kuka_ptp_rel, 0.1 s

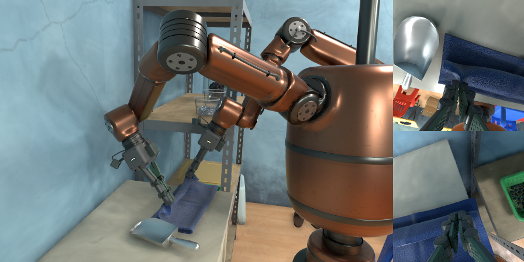R joints 143 -12 -113 96 82 -28 -73, 388 367 876, 34 30 -89, 66 -75 0, 4. L joints 27 114 -53 113 131 -79 40, 245 538 877, -43 -38 -82, 65 -76 0, 3. Torso joints 353. Camera -505 946 1296, 81 -54 -24, -55 -84 4

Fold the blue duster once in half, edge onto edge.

R: PTP_REL {A1 0.72, A2 0.76, A3 0.54, A4 1.27, A5 -0.26, A6 -0.21, A7 0.63}
R: GRIP(5.7)
L: PTP_REL {A1 0.04, A2 0.94, A3 -0.03, A4 0.92, A5 0.52, A6 0.27, A7 -0.02}
L: GRIP(5.1)
